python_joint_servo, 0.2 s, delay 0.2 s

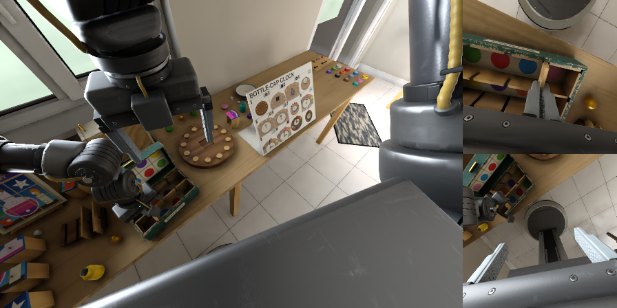R joints 137 3 -85 116 -71 45 -147, 316 5 445, 0 0 -100, 0 -100 0, 110. L joints 91 24 -118 127 -67 -15 -141, 379 180 76, 0 1 -100, -48 88 1, 4. Torso joints 735. Base. Head -20 54. Camera 118 -25 661, 55 -20 -81, -34 -94 0
right.servo_j([2.397, 0.055, -1.489, 2.021, -1.236, 0.779, -2.570])
right.gripper.move(0.110)
left.servo_j([1.595, 0.410, -2.053, 2.212, -1.176, -0.255, -2.462])
left.gripper.move(0.004)
torso.move(0.735)
base.move(0.000, 0.000, 0.000)
head.move(-0.352, 0.949)

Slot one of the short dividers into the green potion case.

right.servo_j([2.397, 0.055, -1.489, 2.021, -1.236, 0.779, -2.571])
left.servo_j([1.527, 0.407, -2.072, 2.154, -1.154, -0.310, -2.515])
left.gripper.move(0.000)
head.move(-0.350, 0.949)
